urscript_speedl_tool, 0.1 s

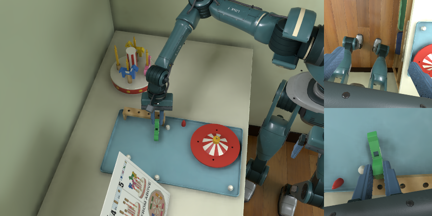R -25 1021 663, -1 97 -23, -100 -1 4, 18. L 420 810 392, 0 100 0, -91 0 40, 110. Base. Camera 1870, -1 82 58, 100 1 0

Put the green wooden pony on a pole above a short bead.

speedl(in_tool([0.000, 0.000, 0.000, 0.00, 0.00, 0.00]), a=5) # right
rq_move(254) # right
speedl(in_tool([0.000, 0.000, 0.000, 0.00, 0.00, 0.00]), a=5) # left
rq_move(0) # left
set_base([0.000, 0.000, 0.00])
